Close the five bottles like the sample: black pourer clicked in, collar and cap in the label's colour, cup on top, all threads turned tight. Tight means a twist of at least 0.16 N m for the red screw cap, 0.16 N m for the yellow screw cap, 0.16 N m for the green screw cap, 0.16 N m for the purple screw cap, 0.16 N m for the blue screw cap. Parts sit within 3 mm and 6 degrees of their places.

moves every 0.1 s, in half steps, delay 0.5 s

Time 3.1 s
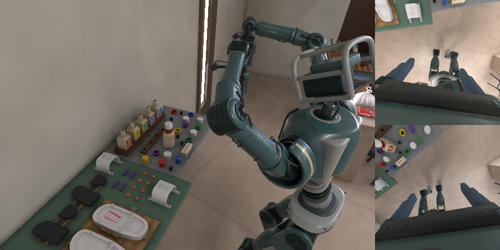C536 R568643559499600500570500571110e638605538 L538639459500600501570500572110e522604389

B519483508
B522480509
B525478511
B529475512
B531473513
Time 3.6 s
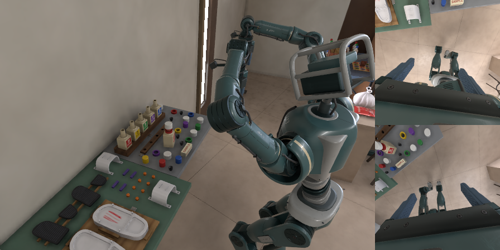C536 R566642564499600500569500572110e636605545 L538638465500600501569500573110e522604394

B533471514
B536468516
B537467516
B539466516
B540465517
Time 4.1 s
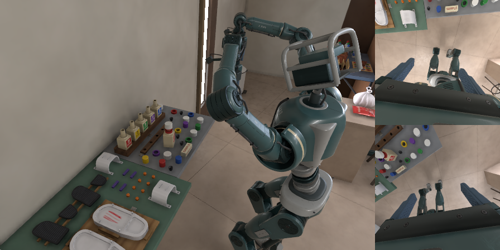C536 R557642583499600500566500575110e630605564 L534639482500600501565499576110e522604409

B542463518
B544462519
B544462518
B544462518
B543462518
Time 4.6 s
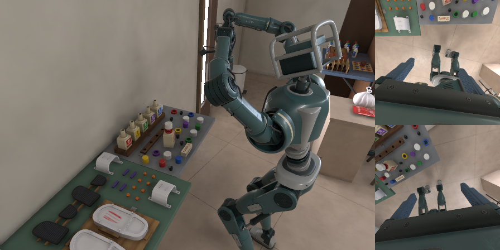C536 R547642604499600500561500579110e619605592 L530638502500600501561500579110e521604430

B543462519
B542463518
B541464517
B540465517
B539466517
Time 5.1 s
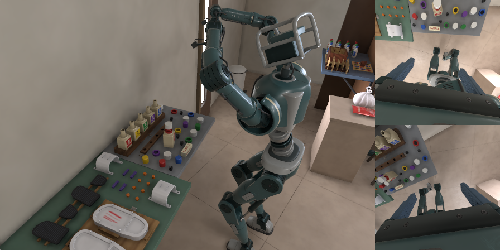C536 R532642630499600500556500583110e605605623 L522638527500600501555500583110e519604455

B537468516
B535470515
B532472513
B529474512
B526477511
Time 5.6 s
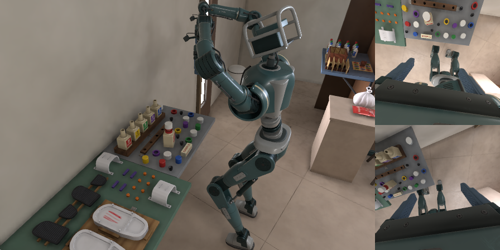C536 R516642654499600500550500587110e589605651 L513638550500600501549500587110e515604478

B524479510
B520482509
B517484508
B514488506
B510491504
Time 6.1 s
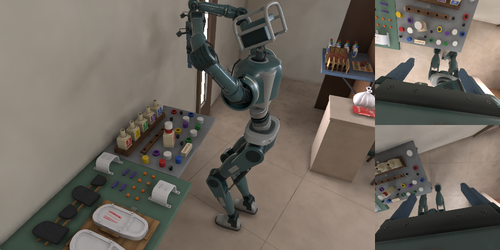C536 R503642671499600500545500589110e576605672 L505638567500600501545500589110e511604495

R500500498 B507494503
hold
hold
hold
hold
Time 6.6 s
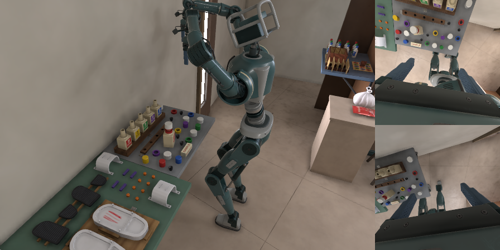C536 R496643680499600500543500590110e569605683 L501639576500600501542500591110e508604504

hold
L498512498500500500460
R500500502 L497528494498498500500
R503500504 L493552491498496500500
R503500506 L488574488500494500509e487524478
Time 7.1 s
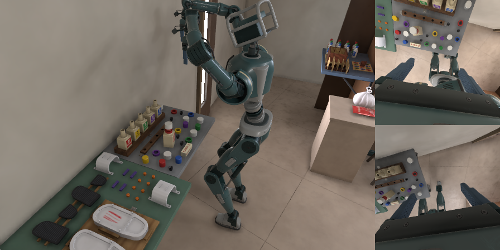C536 R495642680499600500543500590110e568605684 L501638576500600501542500591110e508604504

R503500506 L483598484500488500500e486532472
R503500506 L483616480500484500500e482540472
R503500510 L483622478500476500500e474550474
R504500512 L481624479500468500500e466560475
R504500512 L481624479500464500500e469556480
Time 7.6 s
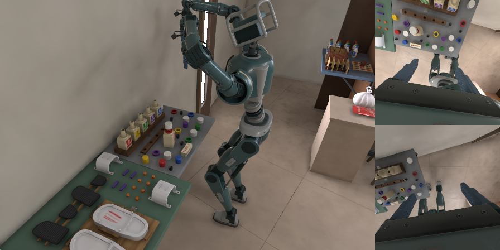C536 R496643681499600500543501590110e569605684 L499649575500600500540500592096e506607501

R503500510 L481622479500464500500e471558482
R506500511 L481624479502464500500e471570482
R506500511 L481622479502466500500e471582484
R506500511 L481622479500470502500e474586488
R503500510 L481620479500476502500e482582487
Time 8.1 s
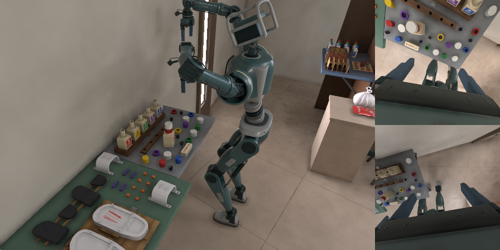C536 R497643683499600500543501590110e570606685 L493683569500600499515501599110e498621495

R504500512 L479622479500482500500e485576494
R503500510 L479620479500488500500e489574496
R503500510 L483604482500492502500
R505500507 L485586484
R503500506 L490558489502498500500
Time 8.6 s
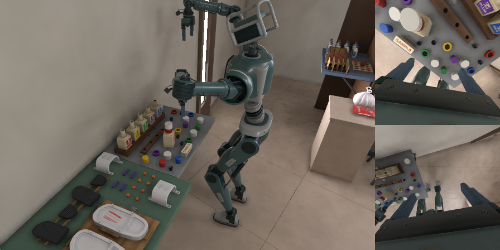C536 R498642687499600500543500590110e571606686 L487720563500600500484500599110e491642491

R503500506 L495536495500498500460
L496516499500498500460e500514498
R500500502 L498506500500500500460e501508496
R500500502 L500502498500500500460
L500502500500500500460
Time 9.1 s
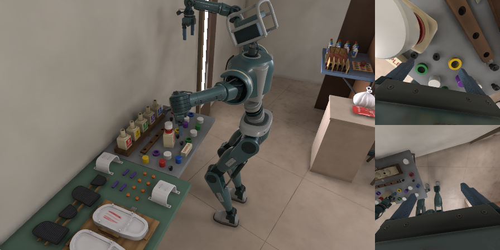C536 R499643689499600500543500590110e572606687 L483743559500600500478500598110e489656492

L500500500500500500460
L500500500500500500467
hold
hold
hold
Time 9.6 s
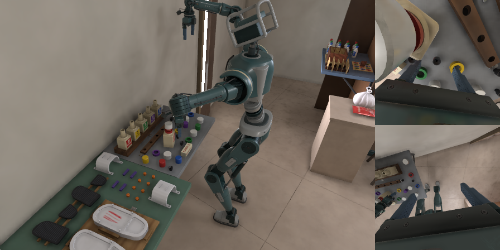C536 R500643689499600500543500590110e572606688 L483745559500600500478500597069e489658492

hold
L497506496500498500500
L493514495
L495520495500498502500
L498522498
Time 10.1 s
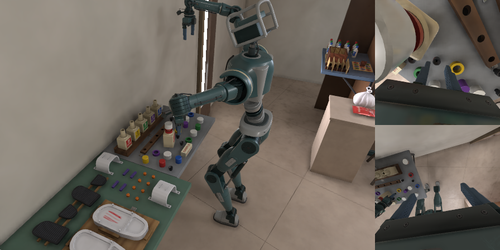C536 R500643689499600500543500590110e572606688 L483745559500600500478500597036e489658492

L500522500500500500500
L500520500
hold
hold
L500500500
L500500500500500500464
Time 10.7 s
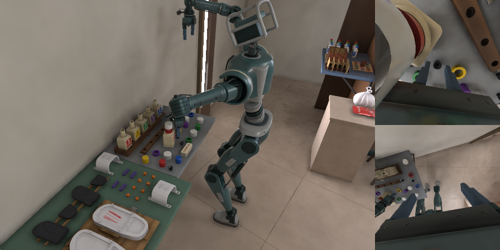C536 R500643689499600500543500590110e572606688 L482750558499600500476500597036e488660492

hold
hold
hold
hold
hold
hold
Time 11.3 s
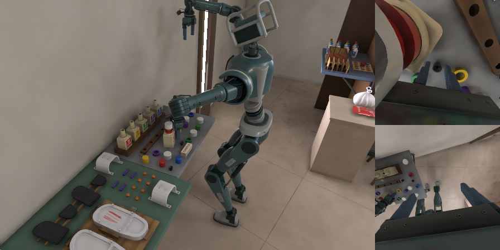C536 R500643689499600500543500590110e572606688 L482752558500600500476500597030e488660493

hold
L500490500
L498476502
L494458517
L487442532
L467434549
L446430559e473464551
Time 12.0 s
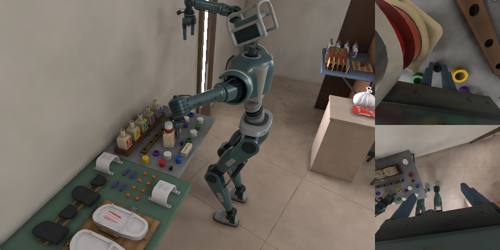C536 R499643689499600500543500590110e572606688 L482752558500600500476500597020e488660492

L428428559
L417428555
L410428550
L410430546
L408432548500500502500
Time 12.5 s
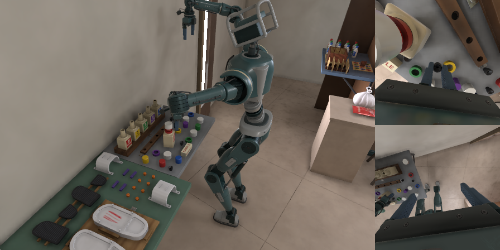C536 R500642689499600500543500590110e572606688 L477738566500600500476500597020e485654499

L410442546
L417460541
L430478535e489496562
L451490524e493498548
L468498513e496502529
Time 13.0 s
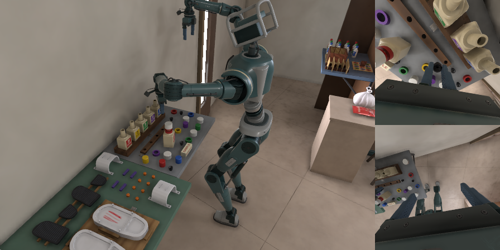C536 R499643689499600500543500590110e572606688 L454717581500600500476500597020e479647514

L484506504e498504512
L494508501
L500508500
L500506500
L500504500
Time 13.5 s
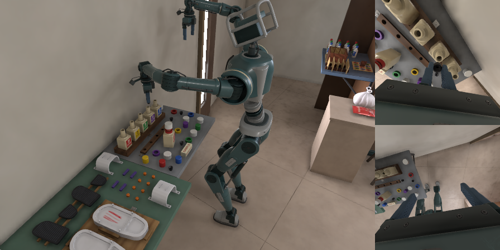C536 R500643689499600500543500590110e572606688 L435709590500600500476500597020e477646529

L500504500
hold
hold
hold
L504510497
